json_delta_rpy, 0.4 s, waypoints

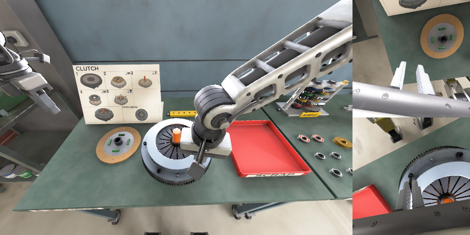R 278 -67 149, 0 0 -100, 16 99 0, 5. L 419 419 233, 0 0 -100, -34 -94 0, 24. Base. Head 0 45. Camera 121 0 490, 71 0 -71, 0 -100 0

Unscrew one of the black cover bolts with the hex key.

{"right": {"position": {"x": -4.4, "y": -4.7, "z": -1.0}, "rotation": {"roll": -0.1, "pitch": -0.5, "yaw": -51.4}, "grip": 0.00}, "left": {"position": {"x": 0.0, "y": 0.2, "z": -0.1}}, "base": {"forward": 0.0, "left": 0.1, "turn_left": 0.0}}
